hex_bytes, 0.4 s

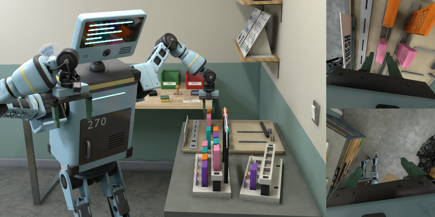R -317 423 1319, -1 100 0, -77 -1 -64, 110. L 245 690 2262, 0 100 1, 99 0 -12, 38. Base. Camera 833, -1 28 96, 100 3 0

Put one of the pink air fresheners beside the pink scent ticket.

80080080080080080000080180B91A800800800A68800800800
